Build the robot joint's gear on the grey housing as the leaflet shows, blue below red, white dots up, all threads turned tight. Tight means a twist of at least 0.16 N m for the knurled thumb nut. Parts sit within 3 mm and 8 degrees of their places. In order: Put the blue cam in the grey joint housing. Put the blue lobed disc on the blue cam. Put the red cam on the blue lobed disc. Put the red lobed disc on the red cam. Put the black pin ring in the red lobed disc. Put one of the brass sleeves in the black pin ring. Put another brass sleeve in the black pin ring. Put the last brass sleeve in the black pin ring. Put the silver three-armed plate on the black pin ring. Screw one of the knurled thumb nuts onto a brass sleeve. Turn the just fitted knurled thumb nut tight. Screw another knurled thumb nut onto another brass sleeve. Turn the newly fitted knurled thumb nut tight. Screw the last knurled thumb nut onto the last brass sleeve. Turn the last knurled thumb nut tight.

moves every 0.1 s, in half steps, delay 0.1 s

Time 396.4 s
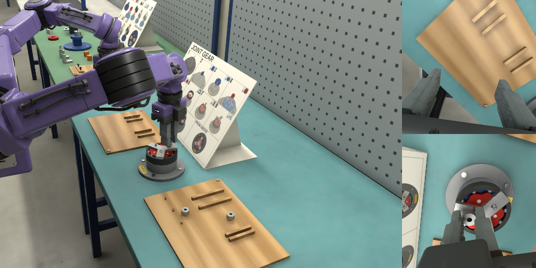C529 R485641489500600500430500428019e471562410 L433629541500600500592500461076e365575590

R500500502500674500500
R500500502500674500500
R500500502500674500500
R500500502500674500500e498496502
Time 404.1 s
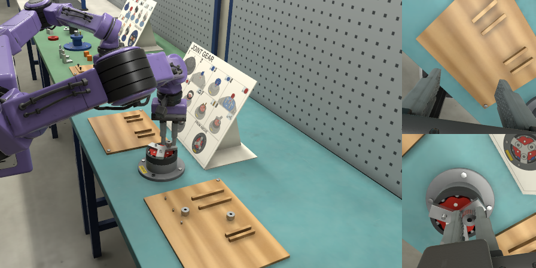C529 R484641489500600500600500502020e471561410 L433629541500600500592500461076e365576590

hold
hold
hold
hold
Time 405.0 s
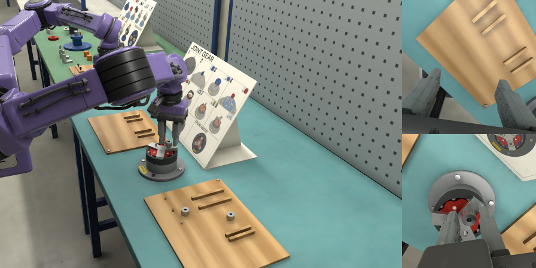C529 R485641489500600500599500485025e471561410 L433629541500600500592500461076e365576590

R500500498500328500500
R498502500500328498500
R498500500500326498500
R498500500500326498500
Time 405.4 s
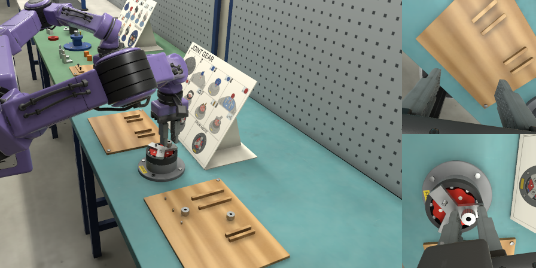C529 R485641489500600500576500565025e471562409 L433629541500600500592500461076e365576590

R500500500500326500500
R500500500500326500500
R500500500500326500500
R500500500500326500500
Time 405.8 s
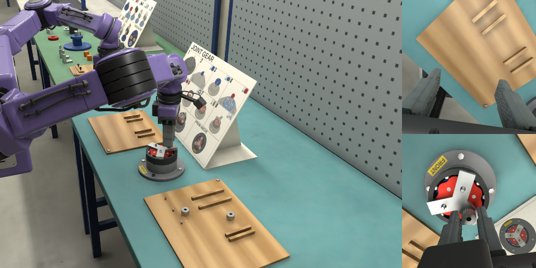C529 R484641489500600500497500600025e471562409 L433629541500600500592500461076e365576590

R500500500500326500500
R500500500500326500500
R500500500500326500500
R500500500500326500500
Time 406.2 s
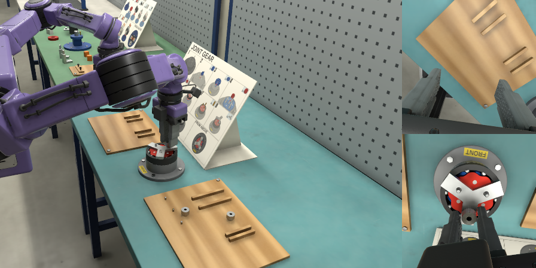C529 R484641489500600500420500560025e471562410 L433629541500600500592500461076e365576590

R500500500500326500500
R500500500500326500500
R500500500500324500500
R500498500500324500500
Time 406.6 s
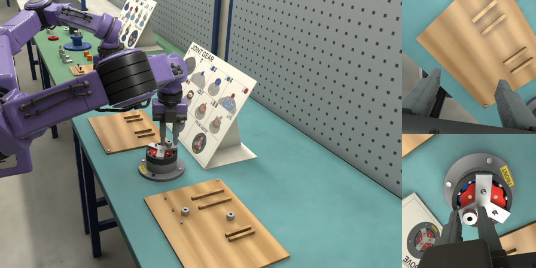C529 R485641489500600500403500474025e471562410 L433629541500600500592500461076e365576590

R500498500500326500500
R500498500500326500500
R500500500500326500500
R500500500500326500500
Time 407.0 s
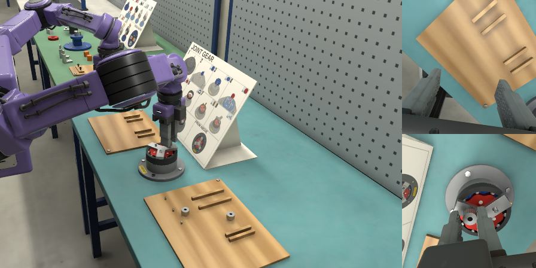C529 R484641489500600500460500408025e471562410 L433629541500600500592500461076e365576590

R500500500500326500500
R500500500500342500487
R500500500500426500500
R500500500500522500500e498494504
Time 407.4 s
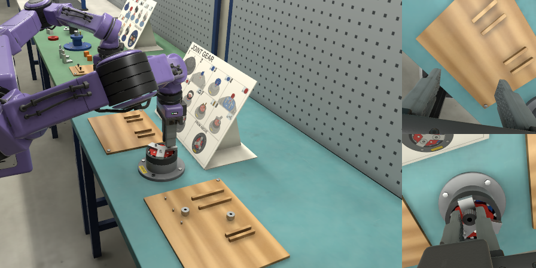C529 R485641489500600500546500411020e471563409 L433629541500600500592500461076e365576590

R500500500500606500500
R500500500500650500500
R500500500500666500490
R500500500500672500500
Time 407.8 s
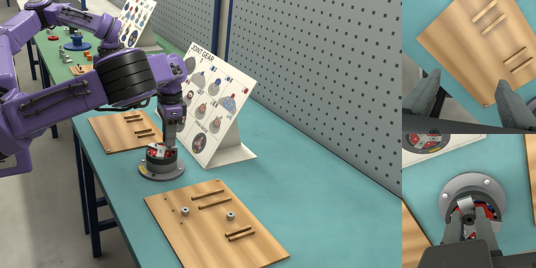C529 R485641489500600500523500403020e471562410 L433629541500600500592500461076e365575590

R500500500500674500500
R500500502500674500500
R500500502500674500500
R500500502500674500500
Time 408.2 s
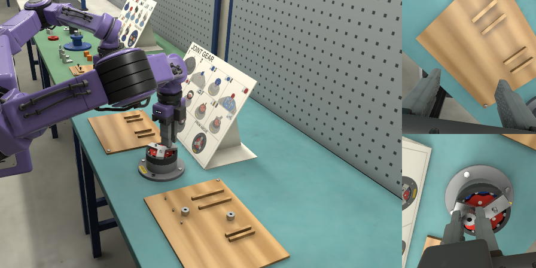C529 R485641489500600500448500415019e471562410 L433629541500600500592500461076e365575590

R500500502500674500500
R500500502500674500500
R500500502502674500500e498496500
R500500502502674500500
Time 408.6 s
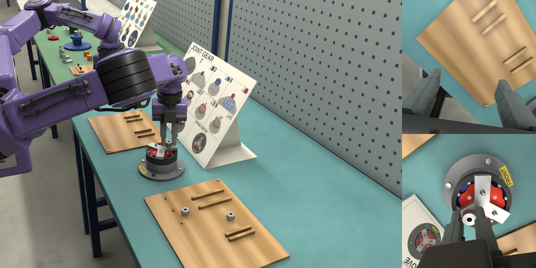C529 R484641489500600499401500487019e471562410 L433629541500600500592500461076e365575590

R502500502500674500500
R502500502500674500500
R502500502500674500500
R502500502500674500500
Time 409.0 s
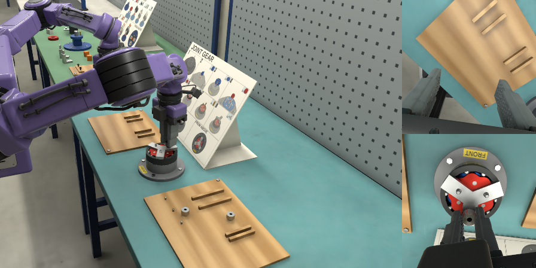C529 R484641489500600500428500569019e471562410 L433629541500600500592500461076e365575590

R502500502500674498500
R502500502500674498500
R502500502500676500500
R502500500500676500500
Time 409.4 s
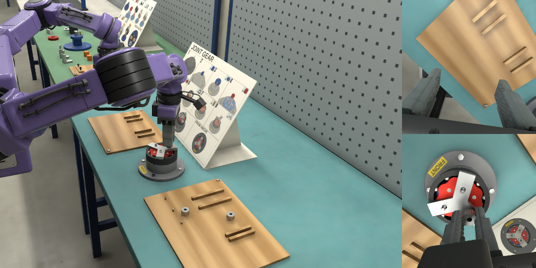C529 R484641489500600500521500598019e471562410 L433629541500600500592500461076e365575590

R502500500500674500500
R502500500500674500500
R502500500500674500500e496492504
R502500500500666500500
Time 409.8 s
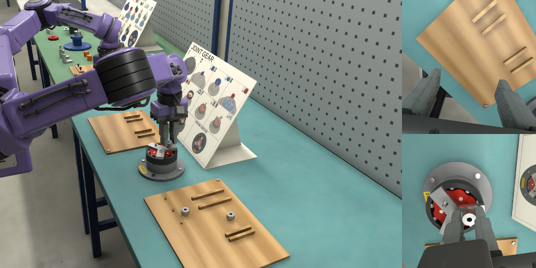C529 R484641489500600500589500545019e471562410 L433629541500600500592500461076e365575590

R502500500500624500500
R500500500500576500500
hold
hold
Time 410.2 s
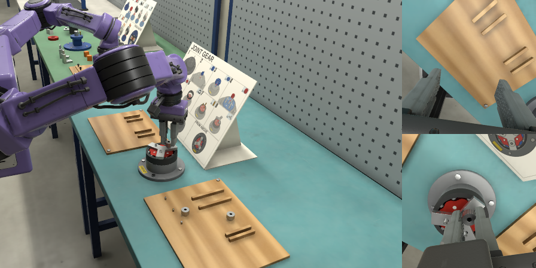C529 R484641489500600500597500475019e470561410 L433629541500600500592500461076e365576590

hold
hold
hold
R500500500500450500510
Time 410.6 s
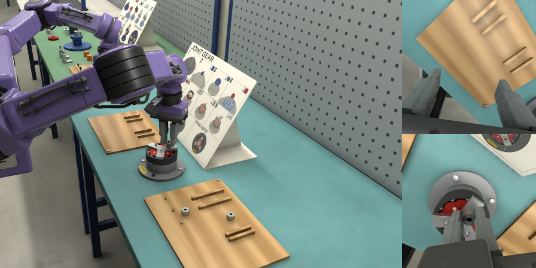C529 R484641489500600500595500469019e470561410 L433629541500600500592500461076e365576590

R500500500500400500505
R500500500500356500500
R500500500500338500500
R500500500500330500500
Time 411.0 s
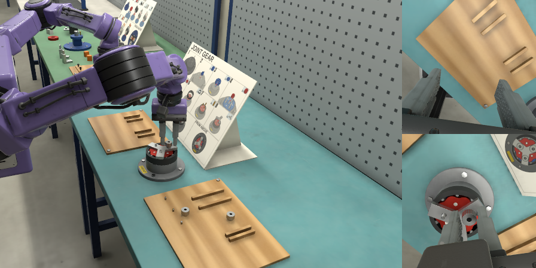C529 R484641489500600500599500516024e470561410 L433629541500600500592500461076e365576590

R500498500500328500500
R500498500500326500500
R500498500500326500500
R500500500500326500500
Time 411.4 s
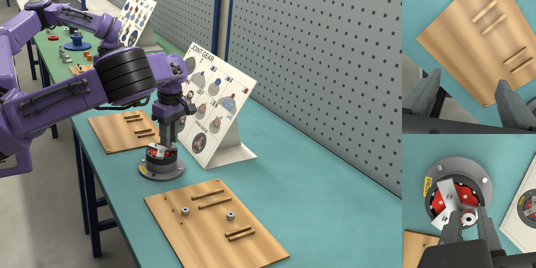C529 R484641489500600500560500580024e471561410 L433629541500600500592500461076e365576590

R500500500500328500500
R500500500500328500500
R500500500500328500500
R500500500500326500500
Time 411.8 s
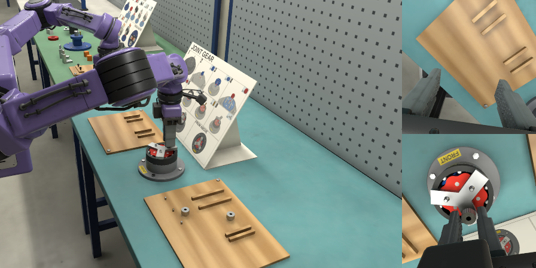C529 R485641489500600500465500594024e471562410 L433629541500600500592500461076e365576590

R500500500500326500500
R500500500500326500500
R500500498500326500500
R500500498500326500500
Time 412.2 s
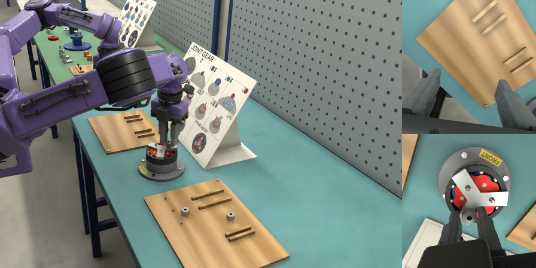C529 R485641489500600499405500531024e471562410 L433629541500600500592500461076e365576590

R500500500500326500500
R500500500500326500500
R500500500500328502500
R500500500500328502500
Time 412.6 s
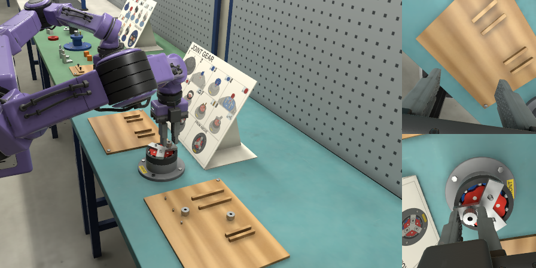C529 R485641489501600500417500445024e471562410 L433629541500600500592500461076e365576590

R500500500500328502500
R500500500500326500500
R500500500500326500500
R498500500500326500500
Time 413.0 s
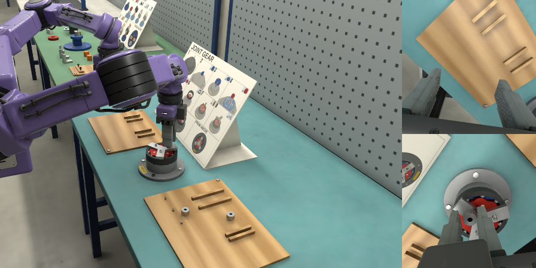C529 R485641489500600500490500400024e471562410 L433629541500600500592500461076e365576590

R500500500500342500476
R500500500500426500500
R500500500500524500500
R500500500500606500500e498494504
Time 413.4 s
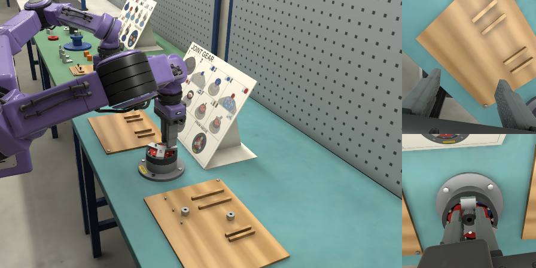C529 R485641489500600500556500417019e471563409 L433629541500600500592500461076e365576590

R500500500500650500500
R500500500500666500500
R500500500500672500500
R500500500500674500500
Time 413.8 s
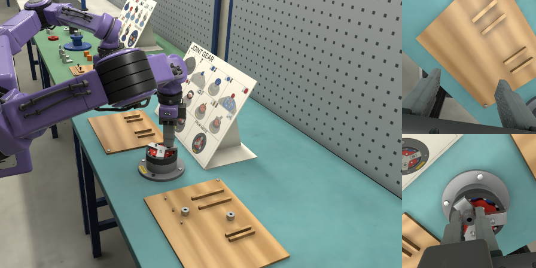C529 R485641489500600500499500400019e471562410 L433629541500600500592500461076e365576590

R500500502500674500500
R500500502500674500500
R500500502500674500500
R500500502500674500500
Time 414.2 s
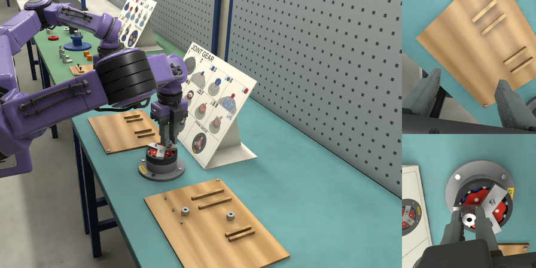C529 R484641489500600500415500448019e471562410 L433629541500600500592500461076e365576590

R500500502500674500500
R500500502500674500500
R500500502500674500500
R502500502500674500500e498494502
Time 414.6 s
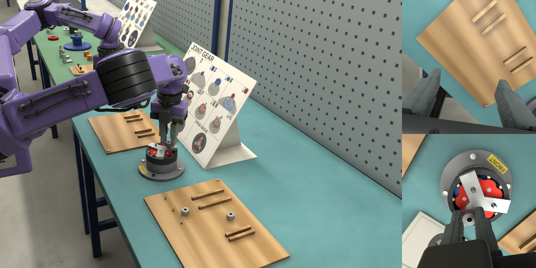C529 R484641489500600500406500534019e471562410 L433629541500600500592500461076e365576590

R502500502500674500500
R502500502500674500500
R502498502500676500500
R502500502500676500500
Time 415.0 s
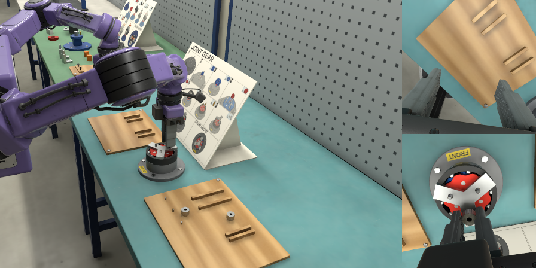C529 R484641489500600500467500595020e471562410 L433629541500600500592500461076e365575590

R500500502500676500500
R500500502500676500500
R498500502500668500500
R500498502500626500500
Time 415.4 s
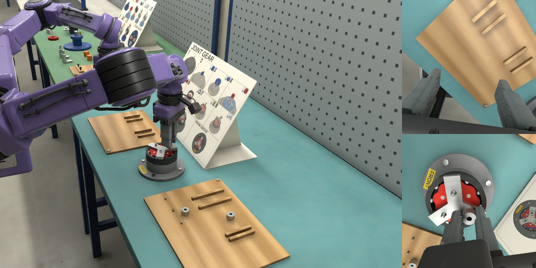C529 R484641489500600500554500584020e471562410 L433629541500600500592500461076e365575590

R500500502500578500500
hold
hold
hold
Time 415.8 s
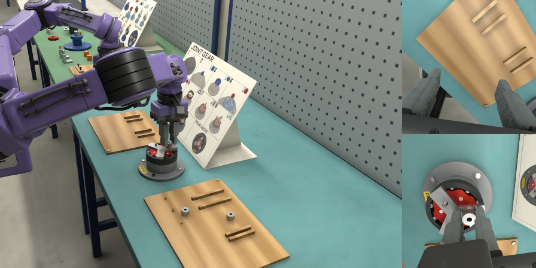C529 R484641489500600500584500554020e471562410 L433629541500600500592500461076e365575590

hold
hold
R502500500500548500500
R502500500500588500500
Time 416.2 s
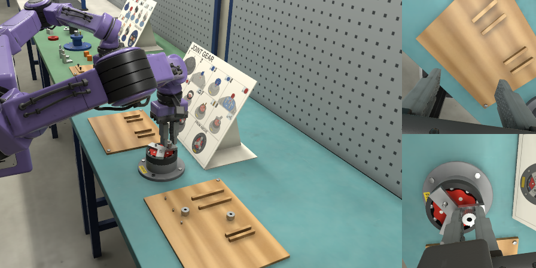C529 R484641489500600500585500553019e471562410 L433629541500600500592500461076e365575590

R502500500500590500500
R502500500500564500500
hold
hold
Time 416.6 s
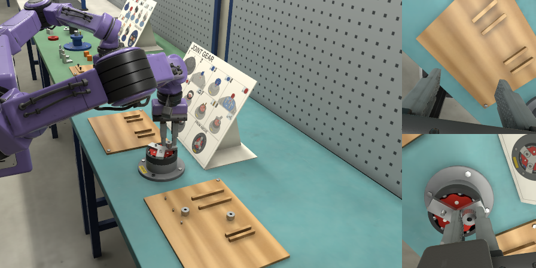C529 R484641489500600500599500516020e471562410 L433629541500600500592500461076e365575590

hold
hold
R500500500500500498510
R500500500500500498506
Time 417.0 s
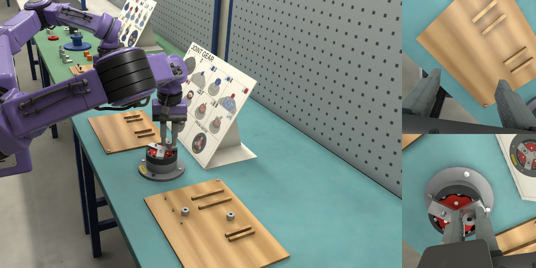C529 R484641489500600500599500513020e471562410 L433629541500600500592500461076e365575590

hold
R500500500
R500496500
R500480500
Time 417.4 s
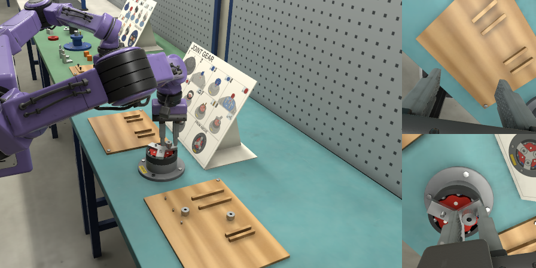C529 R484641489500600500599500513026e471561410 L433629541500600500592500461076e365575590

R500462496500496500500
R503452486500478500500
R506454470500454500500
R512470457500430502500
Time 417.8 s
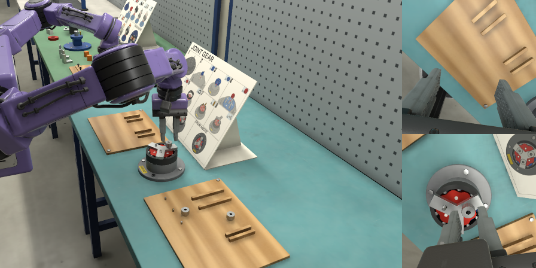C529 R485636488501600500598499518026e470560409 L433629541500600500592500461076e365575590

R514486445500412502500
R517500439500400500500
R517506437500396500503
R515508435500394500500
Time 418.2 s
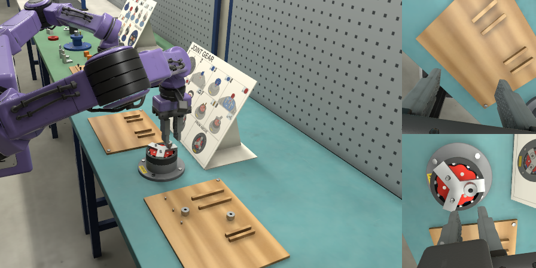C529 R487634480500600501582500558026e469559401 L433629541500600500592500461076e365575590

R515510435498394500500
R515510435498392500500
R517510435498392500500
R517510433500392500500
